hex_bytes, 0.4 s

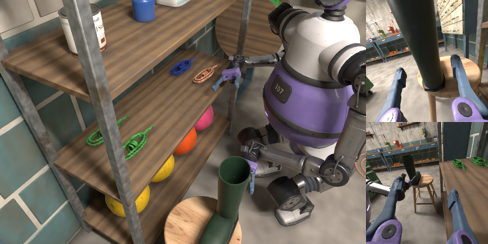R 195 717 1036, -39 7 -92, -83 41 38, 100. L 201 857 592, -48 -4 -88, -88 1 48, 100. Camera 1422, 0 67 74, 100 0 0

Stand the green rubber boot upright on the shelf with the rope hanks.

8008008008008008000007447E8B1E7B7803800000
